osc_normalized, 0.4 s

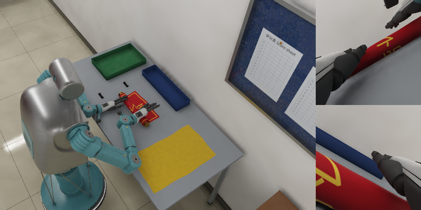R 582 -63 785, 54 21 -82, 84 -9 53, 28, tips 51 105 75, 27 144 97, 5 154 102. L 458 82 750, 60 -18 -78, -80 -12 -59, 32, tips 56 -104 74, 27 -145 95, 5 -157 98. Base. Camera -71 -1062 2324, 38 51 -77, 84 -55 5

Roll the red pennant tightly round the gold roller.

[-0.488, -0.020, -0.084, -0.006, -0.057, 0.001, 0.38, 0.019, -0.005, 0.000, 0.000, 0.000, 0.000, 0.000, 0.000, 0.000, 0.000, 0.000, -0.002, 0.000, 0.000, 0.000, 0.65, 0.000, 0.000, 0.000, 0.004, 0.005, 0.014, -0.007, 0.017, 0.012, 0.000, 0.000, 0.000]
